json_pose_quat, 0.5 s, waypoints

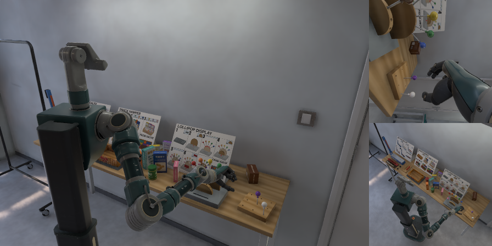R 238 -618 185, 9 -79 -60, 97 -8 24, 48, tips 15 16 124, 24 79 125, 6 79 126, -10 40 66, -21 39 60. Base. Camera -787 -573 884, 92 17 -36, 18 -98 1
{"arm": {"position": [0.238, -0.618, 0.185], "rotation": [0.373, 0.694, 0.567, -0.242], "gripper": 0.048, "thumb": [0.015, 0.016, 0.124], "index": [0.024, 0.079, 0.125], "middle": [0.006, 0.079, 0.126], "ring": [-0.010, 0.040, 0.066], "little": [-0.021, 0.039, 0.060]}, "base": [0.000, 0.000, 0.000]}

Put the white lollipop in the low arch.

{"arm": {"position": [0.235, -0.750, 0.117], "rotation": [0.376, 0.698, 0.556, -0.248], "thumb": [0.015, 0.015, 0.124], "middle": [0.006, 0.079, 0.125], "little": [-0.021, 0.039, 0.059]}}
